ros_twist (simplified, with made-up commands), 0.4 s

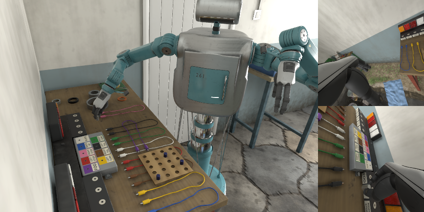R 395 -514 939, 0 -34 -94, 99 -11 3, 3, tips 15 34 124, 16 60 125, 6 44 63. L 489 265 1215, 0 0 -100, -100 0 0, 96, tips 15 12 123, 21 -106 124, 4 -106 125. Base. Camera 1286 83 1578, -84 -25 -49, -30 95 3

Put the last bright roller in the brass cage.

right_twist: {linear: {x: -0.189, y: -0.162, z: 0.012}, angular: {x: -0.01, y: 0.00, z: -0.27}}
right_gripper: {position: 0.000}
right_thumb: {thumb_x: 0.000, thumb_y: 0.000, thumb_z: 0.000}
right_index: {index_x: 0.000, index_y: 0.000, index_z: 0.000}
right_middle: {middle_x: 0.000, middle_y: 0.000, middle_z: 0.000}
left_twist: {linear: {x: 0.000, y: 0.000, z: 0.000}, angular: {x: 0.00, y: 0.00, z: 0.00}}
left_gripper: {position: 0.096}
left_thumb: {thumb_x: 0.000, thumb_y: 0.000, thumb_z: 0.000}
left_index: {index_x: 0.000, index_y: 0.000, index_z: 0.000}
left_middle: {middle_x: 0.000, middle_y: 0.000, middle_z: 0.000}
cmd_vel: {linear: {x: 0.000, y: 0.000}, angular: {z: 0.000}}
